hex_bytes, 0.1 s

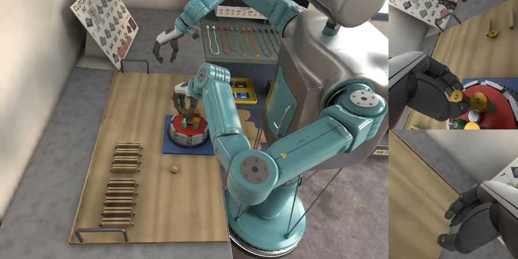R -66 582 945, 0 100 0, -100 0 -4, 26, tips 15 26 125, 24 68 125, 6 67 125. L 16 592 657, -1 100 0, 69 1 -72, 18, tips 15 -30 125, 24 -63 126, 7 -63 126. Base. Camera 1552, 6 72 69, 100 -8 0

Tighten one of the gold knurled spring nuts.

800800800800800800BA380080080080080080080080080080080080080B807A62FA28008008007FF8117FF800800800800800800
